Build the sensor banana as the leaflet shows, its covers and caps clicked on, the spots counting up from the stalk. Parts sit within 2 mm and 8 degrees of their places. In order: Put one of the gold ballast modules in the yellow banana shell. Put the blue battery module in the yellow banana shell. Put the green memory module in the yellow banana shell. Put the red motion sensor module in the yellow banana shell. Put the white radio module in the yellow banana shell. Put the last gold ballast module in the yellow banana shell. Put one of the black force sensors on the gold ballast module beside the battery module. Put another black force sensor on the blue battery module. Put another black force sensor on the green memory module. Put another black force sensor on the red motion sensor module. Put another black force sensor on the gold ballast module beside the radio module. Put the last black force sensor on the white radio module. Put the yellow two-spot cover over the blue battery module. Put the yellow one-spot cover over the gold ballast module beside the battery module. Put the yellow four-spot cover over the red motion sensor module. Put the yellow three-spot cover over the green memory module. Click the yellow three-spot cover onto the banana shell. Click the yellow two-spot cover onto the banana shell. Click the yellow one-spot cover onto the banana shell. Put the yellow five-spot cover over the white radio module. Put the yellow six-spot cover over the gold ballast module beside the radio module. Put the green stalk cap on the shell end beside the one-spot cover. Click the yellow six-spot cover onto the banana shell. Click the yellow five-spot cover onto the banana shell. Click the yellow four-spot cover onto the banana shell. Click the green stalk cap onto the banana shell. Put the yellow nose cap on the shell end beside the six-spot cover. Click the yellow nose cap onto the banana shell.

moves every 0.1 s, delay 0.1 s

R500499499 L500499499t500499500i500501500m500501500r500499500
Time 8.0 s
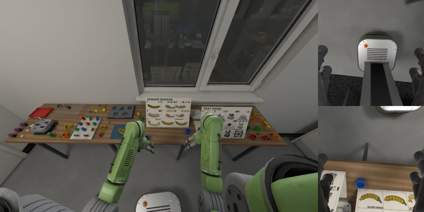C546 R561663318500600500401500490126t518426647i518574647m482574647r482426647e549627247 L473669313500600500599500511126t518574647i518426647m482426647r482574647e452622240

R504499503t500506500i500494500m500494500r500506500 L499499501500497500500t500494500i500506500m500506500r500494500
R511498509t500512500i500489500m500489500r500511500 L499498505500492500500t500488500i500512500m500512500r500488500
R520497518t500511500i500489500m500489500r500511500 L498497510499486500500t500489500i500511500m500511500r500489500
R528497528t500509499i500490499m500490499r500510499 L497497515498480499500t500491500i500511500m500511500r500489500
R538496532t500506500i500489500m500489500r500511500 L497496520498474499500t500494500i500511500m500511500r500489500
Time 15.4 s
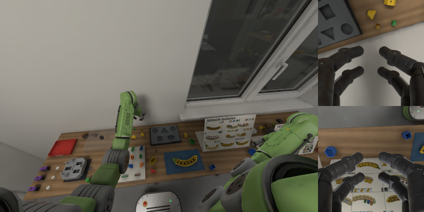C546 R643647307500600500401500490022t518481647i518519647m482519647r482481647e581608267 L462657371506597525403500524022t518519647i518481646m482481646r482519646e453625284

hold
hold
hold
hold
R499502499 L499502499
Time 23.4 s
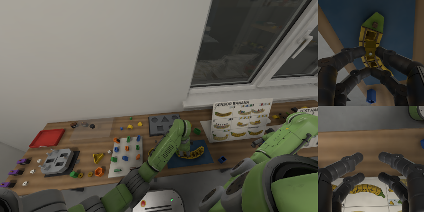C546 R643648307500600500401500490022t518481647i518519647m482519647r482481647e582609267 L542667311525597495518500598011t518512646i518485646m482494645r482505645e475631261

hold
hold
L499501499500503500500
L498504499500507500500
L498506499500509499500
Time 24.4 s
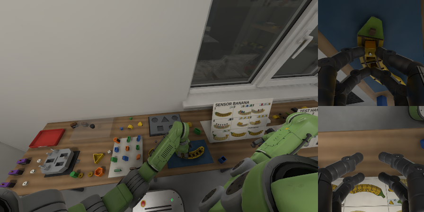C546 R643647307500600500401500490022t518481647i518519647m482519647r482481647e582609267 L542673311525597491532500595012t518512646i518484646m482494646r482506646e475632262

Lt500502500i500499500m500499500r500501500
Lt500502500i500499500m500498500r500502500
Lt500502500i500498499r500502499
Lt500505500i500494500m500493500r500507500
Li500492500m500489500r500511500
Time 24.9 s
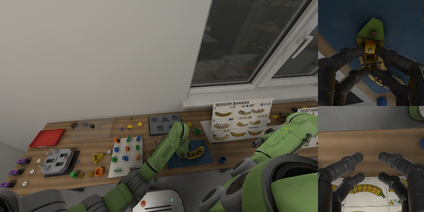C546 R643648307500600500401500490022t518481647i518519647m482519647r482481647e582609267 L542674310525597491532501595019t518516646i518481646m482490646r482510645e475632261

Li500496500r500510501
Li500500501m500494501
Lt500501501i500503501m500497501
Li500503500
hold
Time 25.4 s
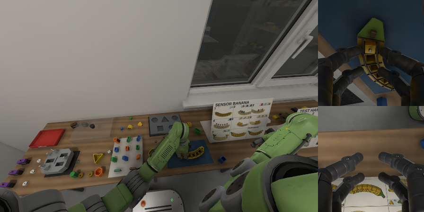C546 R643648307500600500401500490022t518481647i518519647m482519647r482481647e582609267 L542674310525597491532501595025t518520647i518479647m482481647r482519646e475632261

hold
L499491499
L497481499t500502499i500499500m500498500r500502500
L490473503501499501500
L480471507501497503500t500501500
L465478513501493505500
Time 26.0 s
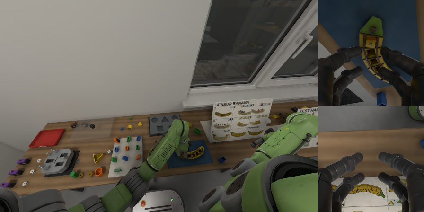C546 R643648307500600500401500490022t518481647i518519647m482519647r482481647e582609267 L539665311524597493531500595027t518522646i518479646m482479647r482521646e474629262

L452488519501491506500
L446495521501491507500
L445498521501490507500
L445500521501490508500
L445501521501490508500
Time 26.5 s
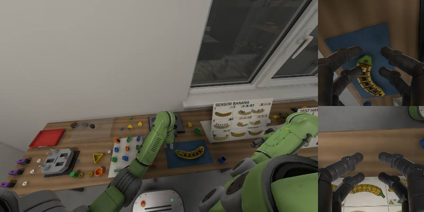C546 R643647307500600500401500490022t518481647i518519647m482519647r482481647e582609267 L512660322515599498514500599027t518521647i518479647m482479647r482521646e466626262

L445501521501490508500
L444500522501490508500
L444500522500490508500
L444500522500490508500
L445499522500490508500
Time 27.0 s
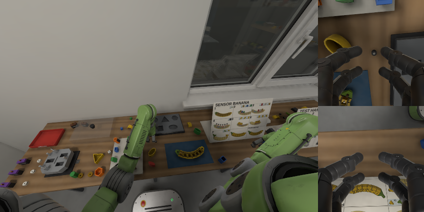C546 R643647307500600500401500490022t518481647i518519647m482519647r482481647e582609267 L482660334501600500495500600027t518521647i518479646m482479647r482521646e459623266

L445500521499490508500
L445500521499490508500
L444500522499490508500
L444499522499490508500
L445499522499490508500
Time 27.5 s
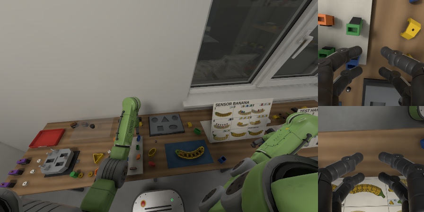C546 R643648307500600500401500490022t518481647i518519647m482519647r482481647e582609267 L452660346488599496476501597027t518521647i518479647m482479647r482521646e453618276

L445500521499490507500
L446500521499490507500
L455506518499492506500
L466512513499494505500
L481516506
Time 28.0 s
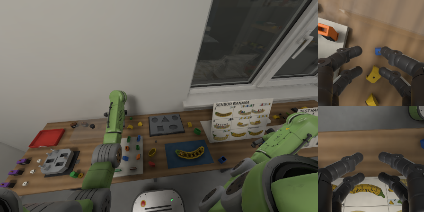C546 R643647307500600500401500490022t518481647i518519647m482519647r482481647e582609266 L426663357479597489460501592027t518521647i518479647m482479647r482521646e445615289

L493516501501499502500
L499510499
hold
hold
hold
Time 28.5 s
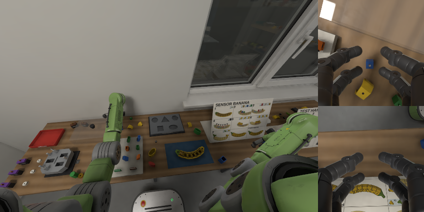C546 R643648307500600500401500490022t518481647i518519647m482519647r482481647e582609267 L422668358476597489458500591027t518521647i518479647m482479647r482521646e445617289

L499505499
L499511498
L500515498
L500517498t500497500i500503500m500503500r500498500
L500515498501499499500t500495500i500505500m500505500r500496500
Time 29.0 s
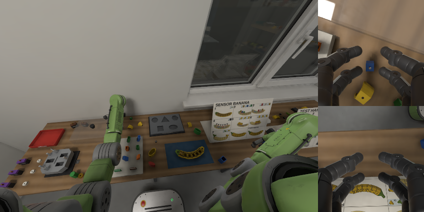C546 R643647307500600500401500490022t518481647i518519647m482519647r482481647e582609266 L423673358476597489458500591027t518521647i518479646m482479647r482521646e445619288

L500511499t500495500m500505500r500496500
L499505499500500500500t500495500i500505500m500505500r500496500
Lt500495500i500505500m500505500r500496500
L500499499t500495500i500505500m500505500r500496500
Lt500495500i500505500m500506500r500496500
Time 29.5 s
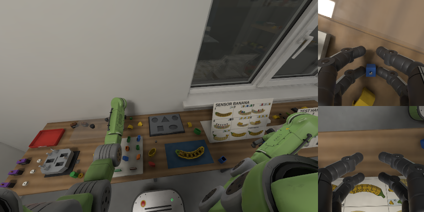C546 R643647307500600500401500490022t518481647i518519647m482519647r482481647e582609266 L423677358477597489458500591011t518513647i518486647m482485647r482516646e445620288

Lt500495500i500505500m500501500r500501500
Lt500495500i500505500m500500499
Lt500495500i500505500
L499499499t500498500i500503500m500503499r500498500
L499491499t500497498i500505498m500508498r500493498
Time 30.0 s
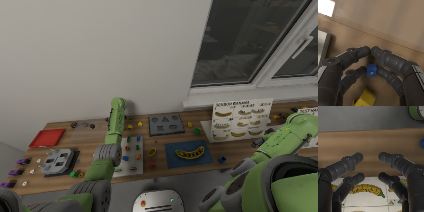C546 R643647307500600500401500490022t518481647i518519647m482519647r482481647e582609266 L423677358477597489458500591000t518506647i518492647m482486647r482517647e445620288

L499481499t500494496i500510495m500513495r500488496
L499471499m500513495r500488495
L501465498t500498499i500503498m500506498r500494498
L511467494500501500500
L524472489500504500500t500499499
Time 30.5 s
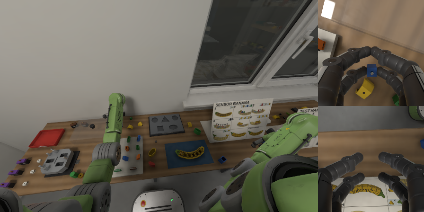C546 R643647307500600500401500490022t518481647i518519647m482519647r482481647e582609266 L424664358477597490458499591000t518506646i518493646m482488647r482516647e446615287

L539483482499506500500
L552494477499507500500
L558500474499508500500t500498499i500503499
L559501474499509500500t500497499
L558501474499509499500
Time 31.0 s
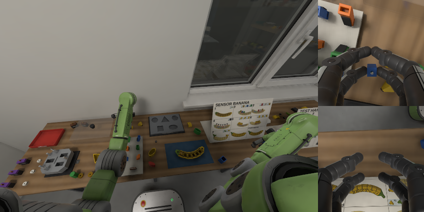C546 R643648307500600500401500490022t518481647i518519647m482519647r482481647e582609267 L449658347475597494470499595000t518506646i518493646m482488647r482516647e456616276

L558501474499509499500
L558500474499509500500
L558500474499508500500
L558500474499508499500
L559500474499509499500
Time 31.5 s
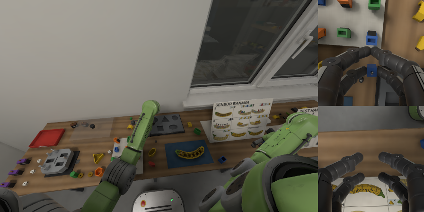C546 R643648307500600500401500490022t518481647i518519647m482519647r482481647e582609267 L481658334474597497486499599000t518506646i518493646m482488647r482516647e467616267

L559501474499509499500
L558501474499508499500
L558500474500509499500
L558499474500509499500
L557500474500509499500
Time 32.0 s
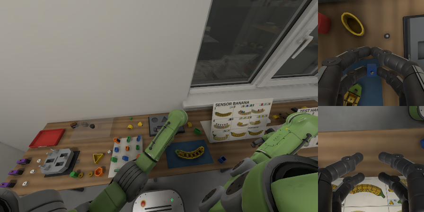C546 R643648307500600500401500490022t518481647i518519647m482519647r482481647e582609267 L513658321474597501503499600000t518506646i518493646m482488647r482516647e480614265

L556501475500508499500
L548508478500507499500
L538516482500506499500
L522520489
L508519495500501499500
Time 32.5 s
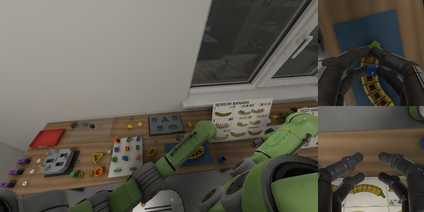C546 R643648307500600500401500490022t518481647i518519647m482519647r482481647e581609267 L538663310474596504516500599000t518506646i518493646m482488647r482516647e492616264

L501513498
L499504499
hold
hold
L499506499500501499500
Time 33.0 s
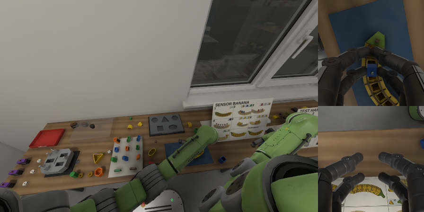C546 R643647307500600500401500490022t518481647i518519647m482519647r482481647e582609267 L540667310475597504516500599000t518506646i518493646m482488647r482516647e493619264

L498512499500502500500e498505499
L498513499e499503499
L499511499m500506498
L499507499500500499500t500502500i500500499m500503498r500497498
Lt500509500i500493500m500497499r500501499
